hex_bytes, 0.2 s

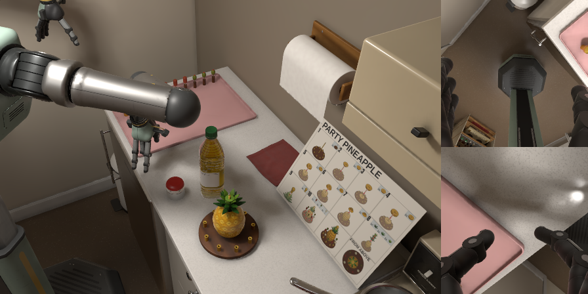R -236 1025 1109, 13 97 22, -32 25 -91, 45, tips 0 -32 145, 23 102 130, 0 30 147, -23 101 131. L -613 805 1474, 0 100 0, 94 0 -33, 126, tips 0 76 145, 23 -74 147, 0 -74 147, -23 -74 147. Base. Camera 1113, 0 68 73, 100 0 0

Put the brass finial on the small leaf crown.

6506848B093B84161CA4D800800800800800800800800800800800800800800800800800800000800800800800800800800800800800800800800800800
